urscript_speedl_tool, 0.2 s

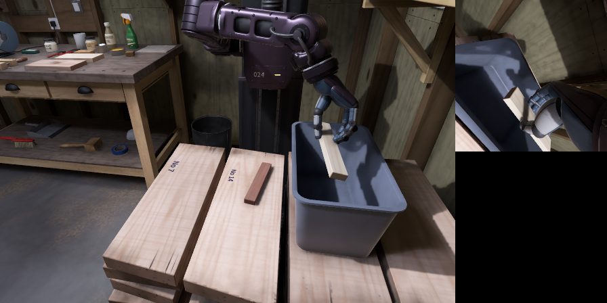R 194 270 484, -23 92 -30, 97 20 -12, 23, tips 12 21 104, 18 56 105, 4 57 105, -10 48 101, -23 52 92. Camera 1262, -2 53 85, 100 3 0

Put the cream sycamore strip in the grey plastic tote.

speedl(in_tool([0.042, 0.029, 0.122, 0.41, -0.09, 0.01]), a=5)
rq_move(231)
set_thumb([0.000, 0.000, 0.000])
set_index([0.000, 0.000, 0.000])
set_middle([0.000, 0.000, 0.000])
set_ring([0.000, 0.000, 0.000])
set_little([0.000, 0.000, 0.000])
